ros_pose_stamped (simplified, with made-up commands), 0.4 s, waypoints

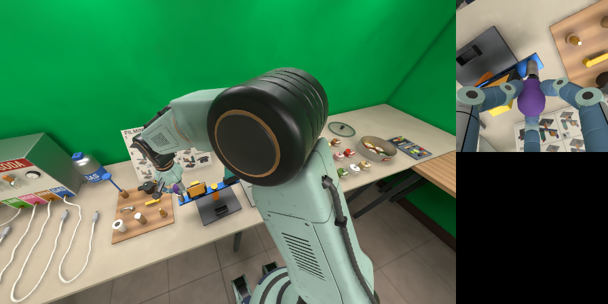R 412 273 994, 2 -1 -100, 81 58 1, 23, tips 0 -19 145, 16 9 146, -18 11 146. Base. Head -19 46. Camera 49 184 1520, 66 -23 -72, -32 -95 0
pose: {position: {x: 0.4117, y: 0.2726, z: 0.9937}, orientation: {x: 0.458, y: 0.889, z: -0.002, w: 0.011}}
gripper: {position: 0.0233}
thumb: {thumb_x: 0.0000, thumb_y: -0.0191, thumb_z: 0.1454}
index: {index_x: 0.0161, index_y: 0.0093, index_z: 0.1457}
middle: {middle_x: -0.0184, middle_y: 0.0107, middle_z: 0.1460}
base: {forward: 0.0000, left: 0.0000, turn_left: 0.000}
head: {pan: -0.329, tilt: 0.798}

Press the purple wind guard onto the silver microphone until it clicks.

pose: {position: {x: 0.4116, y: 0.2731, z: 0.9883}, orientation: {x: 0.458, y: 0.889, z: -0.002, w: 0.011}}
gripper: {position: 0.0083}
thumb: {thumb_x: -0.0005, thumb_y: 0.0032, thumb_z: 0.1330}
index: {index_x: -0.0129, index_y: -0.0060, index_z: 0.1266}
middle: {middle_x: 0.0130, middle_y: -0.0074, middle_z: 0.1236}
